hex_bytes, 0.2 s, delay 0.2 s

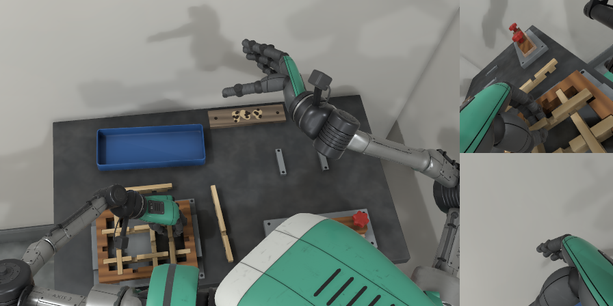R 71 851 659, -92 25 29, 31 7 95, 96, tips 15 -12 123, 21 106 124, 4 106 125, -13 107 122, -28 104 102. L -58 1419 580, 14 99 0, -99 14 -10, 8, tips 16 -35 125, 23 -58 125, 6 -57 125, -10 -42 56, -22 -42 51. Base. Camera 1459, 6 87 50, 100 -6 0

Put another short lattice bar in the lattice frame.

8008008008008008000008008008008008008008008008008008008008008008008078387FF80D7F27E5FFF800800800800800800800800800800800800800800800800800800
